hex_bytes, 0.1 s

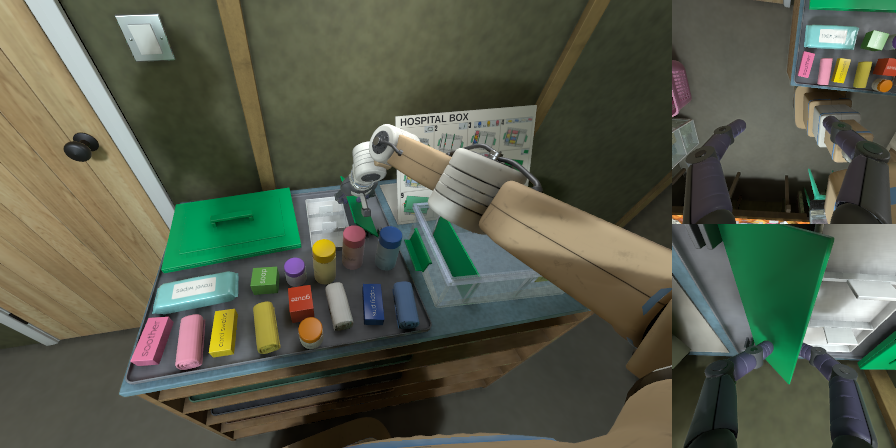R 48 532 608, -9 87 49, -98 0 -17, 24, tips 0 -20 146, 0 20 147. L -441 215 142, 0 100 0, 95 0 31, 91, tips 0 54 146, 0 -53 147. Base. Head -18 46. Camera 599, 0 72 69, 100 0 0

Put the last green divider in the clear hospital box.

7F57F27EB800800800D0180080080080080080080080080080080080045C800800800800800800800800800800800
